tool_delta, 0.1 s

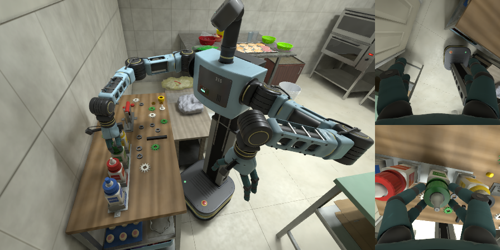R -306 615 532, 0 100 0, -37 0 93, 41, tips 19 -30 131, 19 28 131, -19 29 131, -19 -29 131. L 170 489 299, 0 100 0, -65 0 76, 112, tips 19 66 131, 19 -66 131, -19 -66 131, -19 66 131. Base. Camera 1628, 3 66 75, 100 -5 0

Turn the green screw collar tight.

R500500489500500495508t500497500i500505500m500503500r500496500 L500500500500500500500 B500500500
